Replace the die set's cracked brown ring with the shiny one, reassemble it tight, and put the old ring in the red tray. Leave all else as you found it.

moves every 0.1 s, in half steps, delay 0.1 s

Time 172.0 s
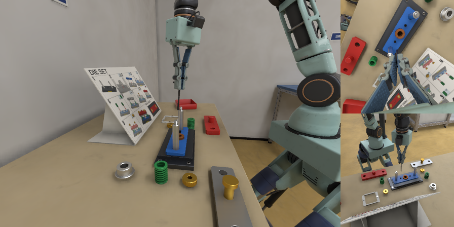C518 R508514381493600501415494447004e598439400

R493498578490606508500e521492490
R493510587490606508500e516496500
R495516587488604510500e512498501
R496528575487606512500
R497542559485606511500
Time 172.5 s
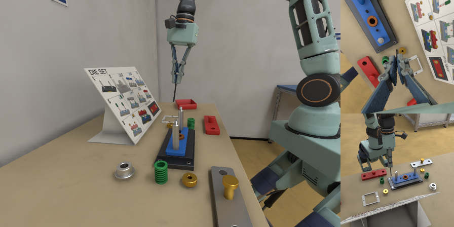C518 R507513402486599502412487545004e604436397

R496560536483604511500
R498574520483602511500
R500576508483594511500
R500568500484580509500
R500548498489556506500
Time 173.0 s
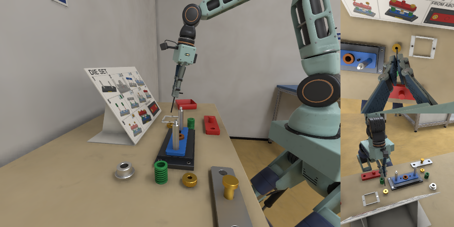C518 R506530411479598504488493599004e604436396

R500530500493534505500
R502514500497516503500
hold
hold
hold
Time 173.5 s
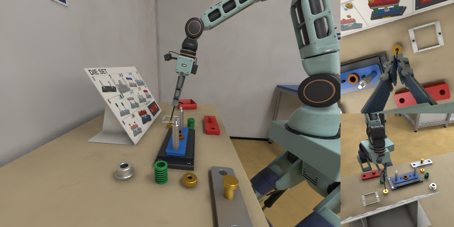C518 R506538411476597505518500598004e603436395

R500508500
R500518498498500500500
R498524498
R498522500
R500522500
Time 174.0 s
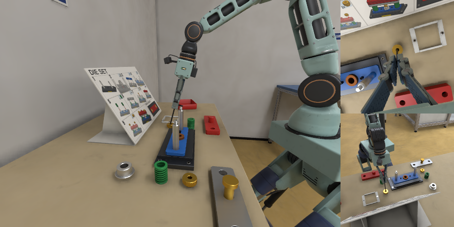C518 R506542411477597504518500598004e601437396

R500520500
R498518500e493506513
R498516500
hold
R500504500
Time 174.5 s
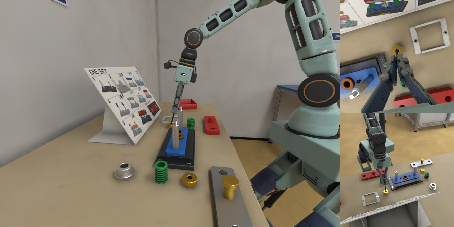C518 R506546411476597504518500598004e600438399

hold
hold
R500504500500500498516
hold
hold
hold
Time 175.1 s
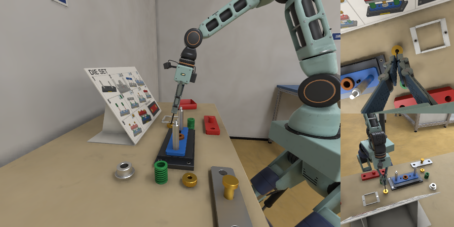C518 R506546411477597504518500598004e599438399

hold
hold
hold
hold
R502492500
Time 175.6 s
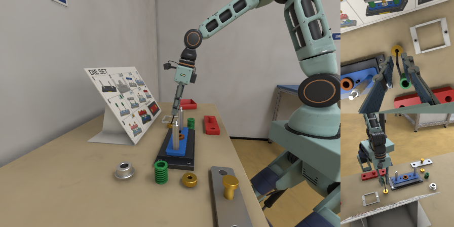C518 R506547411477597504518500598022e599438399

R504480499
R509462496502488498500
R514442493506468493500
R515432477510446490500
R513432450511430486500
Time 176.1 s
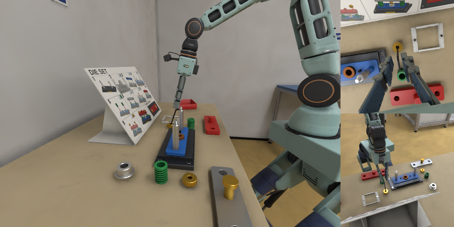C518 R508537410479598504502497600022e603436396

R507448424511424486500
R498476407509428488500
R494496398507432487540e469508510
R492508398507436487540e459514518
R490522404505434489540
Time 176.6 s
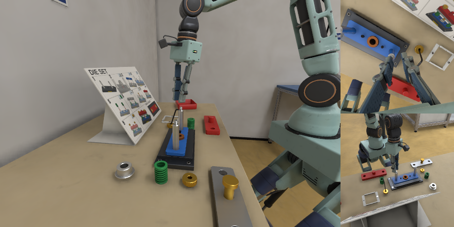C518 R508528387489599502439492579025e602436394

R491542410503426488540
R494560433500428490534
R496570462500438492500
R500562484499454494500
R501544494499472496500
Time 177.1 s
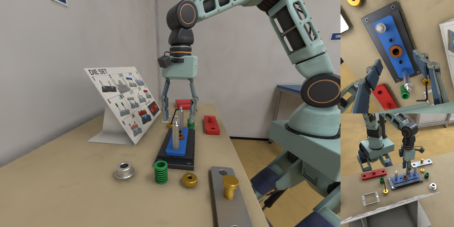C518 R507542369499600501404499527075e586443400

R500522498498484498500
R500508500
hold
hold
hold
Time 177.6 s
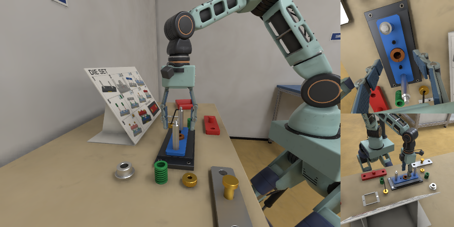C518 R507546369500600500401500517075e582446402

R500510500
R500522500
R500536500
R500544500
R500538500e485512511
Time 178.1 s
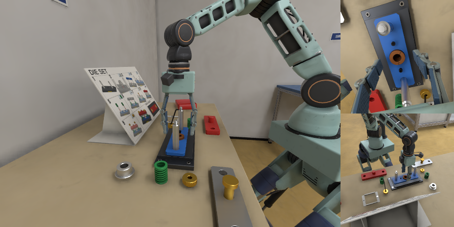C518 R507552369500600500402500517075e580447402

R500524500e492508508
Re499504504
R500502500
hold
R500500500500500500460
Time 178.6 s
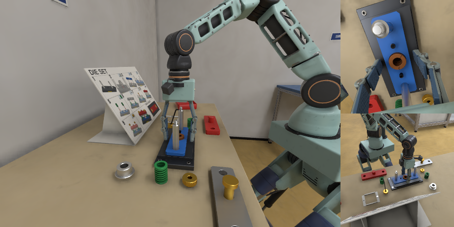C518 R507557369500600500402500517075e578450404

R500500500500500500460
R500500500500500500460
R500500500500500500460
R500500500500500500490
R500500500500500500490
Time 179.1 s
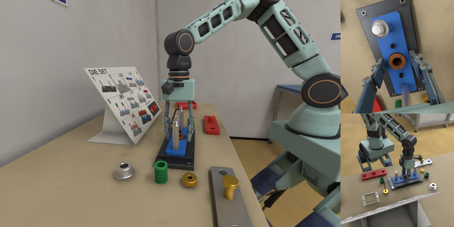C518 R507557369500600500402500517056e578450404

R500500500500500500490
R500494500
R500488500
R500482500
R500480500
R500486500
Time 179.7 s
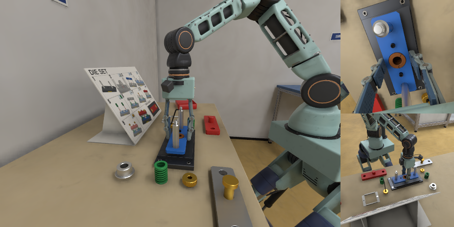C518 R507555369500600500402500517055e579449404

R500488500
hold
hold
hold
R500480500
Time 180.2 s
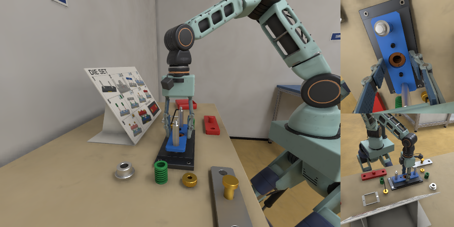C518 R507553369501600500402501517055e579449403

R500460500
R500430500
R502408500
R502394500
R509400504
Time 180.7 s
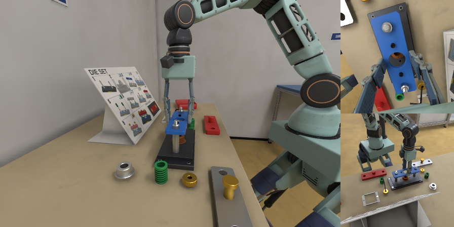C518 R507537369500600500402500517055e584445401

R537438516e554472489
R566482527e575466486
R585522523e584464471
R589546505
R584556480
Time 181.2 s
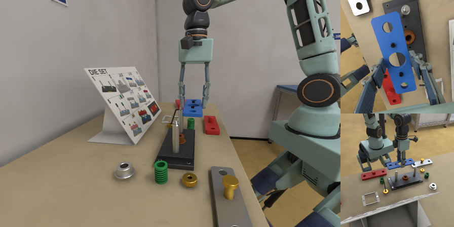C518 R522531373500600499402500518055e601437396

R573558457
R557572455
R538586465500500500500
R518586482
R508576492
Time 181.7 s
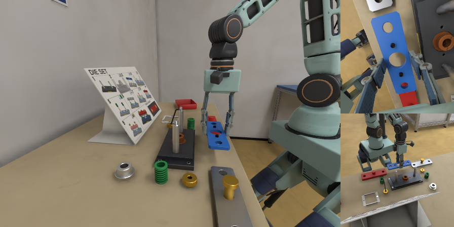C518 R537552364500600500402500518055e608434388

R502552498
R500528500
R500508500
hold
hold
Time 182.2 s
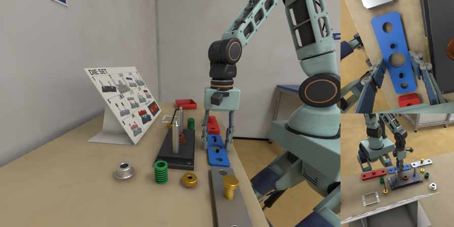C518 R538563364500600500402500518055e598437394

R500502500500500500519
hold
hold
hold
hold
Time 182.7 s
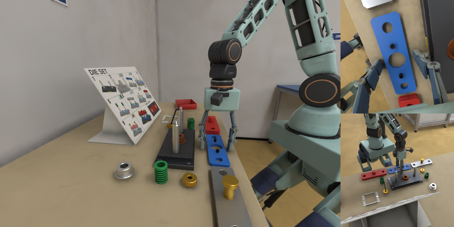C518 R538563364500600500402500518075e598437394

hold
R500492500
R500476500500502500500
R489458502500512500486e523492491
R470440506500528500500e518494492
R442440512500540500500
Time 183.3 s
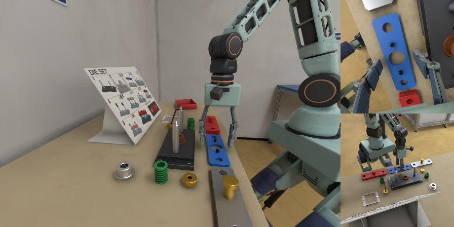C518 R537558364500600500402500521075e601436392

R415460514500544500500
R398480518500542498500
R398486518500538498500
R417488515500532500500
R444494510500522502500
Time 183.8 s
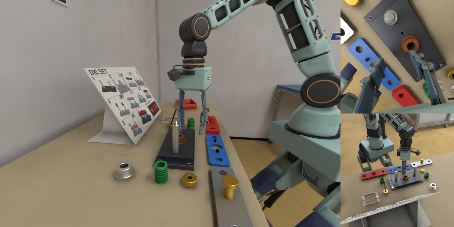C518 R515548368501600500417501556061e588442397

R470498506500512502500
R489498502
hold
hold
hold
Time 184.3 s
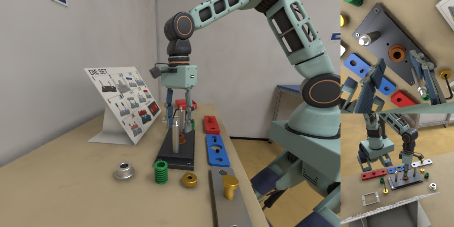C518 R507547369501600500424501565061e583445398

R500510500
R500522500
R500538500
R500544500
R500536500
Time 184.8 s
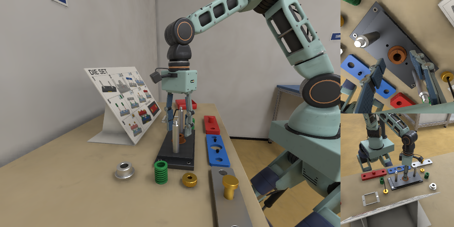C518 R507551369500600500424501565061e581446398

R500522500
Re496504507
R500502500
hold
R500500498500500500460
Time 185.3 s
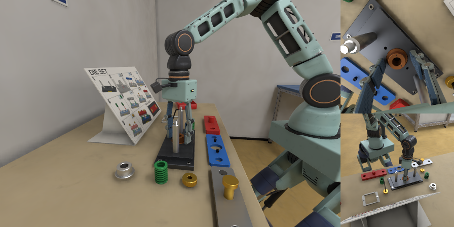C518 R507557369500600500424500565061e579448400

R500500500500500500460
R500500500500500500460
R500500500500500500460
R500500500500500500462
hold
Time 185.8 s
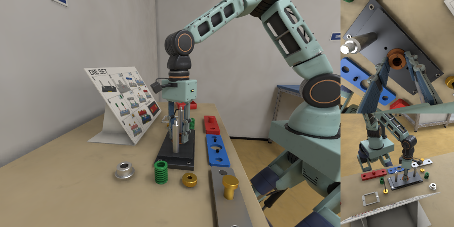C518 R507557369500600500424500565038e579448400

hold
hold
R500486500
R498472502500502500500
R488466508500510502500
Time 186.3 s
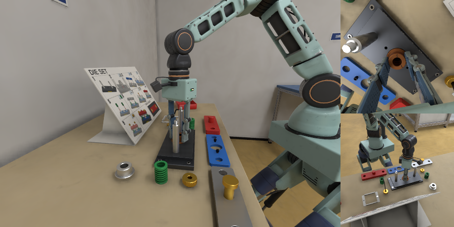C518 R507555369500600500424501565037e579447400

R471470518500524500500
R446480533500546500500
R427492545500564500500
R419506552500578500500
R422518548502584500500
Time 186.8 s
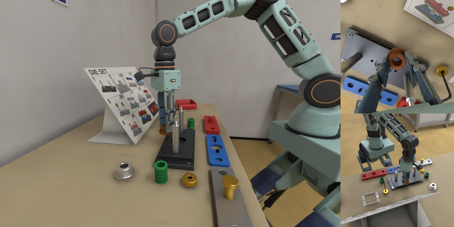C518 R494550377501600499455501589037e575450399

R446534531502574502500e457534499
R474546515502558502500
R492542507502532502500
R500528500
R500512500
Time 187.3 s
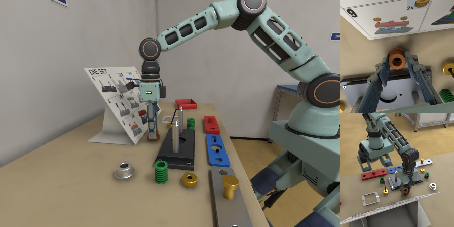C518 R484560383500600500505500600037e564458398

hold
hold
R500502500500500500523
hold
hold
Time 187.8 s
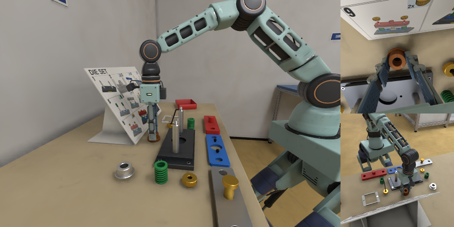C518 R484560383500600500505500600042e564459398

hold
hold
hold
R500494500
R500480500
R500464500
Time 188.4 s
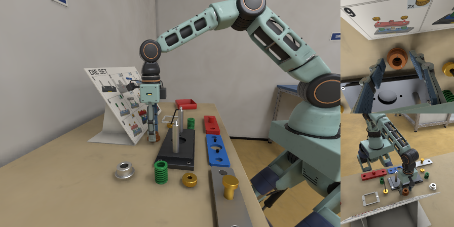C518 R484560383500600500505500600061e564459398

R500452500
R498458489500498500500
R492476470500494500500
R483492445500488500500
R478500423500484500500
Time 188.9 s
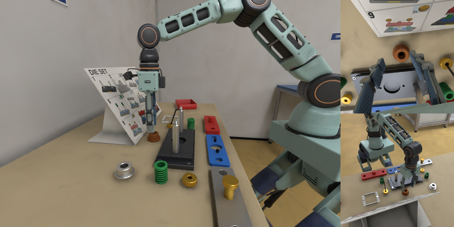C518 R483550379500600500502500600061e566456396

R473500408500484500500
R472500402500484500500
R470502401500482500500
R472500402500482500500e461538455
R474500404500484500500
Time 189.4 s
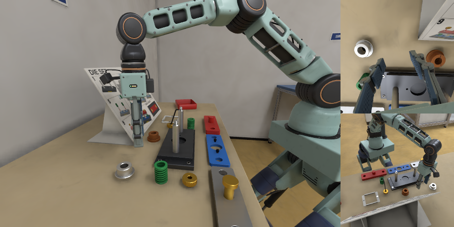C518 R475550354500600500486500599061e557463385

R474500412500484502500
R479502426500486502500
R486502452500492502500
R491500476498496500500
hold
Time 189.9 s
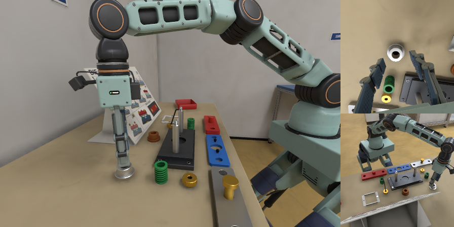C518 R470550335500600501475499597061e549472372

hold
R502500500500500502500
hold
hold
R498500500
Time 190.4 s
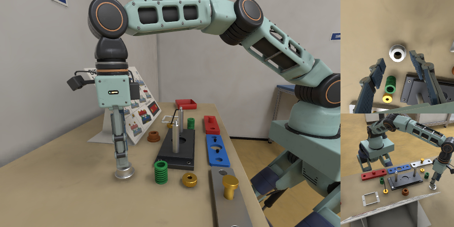C518 R470550334500600500474500597061e549473372

hold
hold
R500510500
R500522502
R500538502
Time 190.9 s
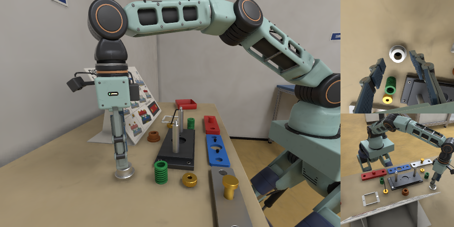C518 R469551334500600500474500597061e548473372

R502544502
R500536502
R500522502
hold
hold
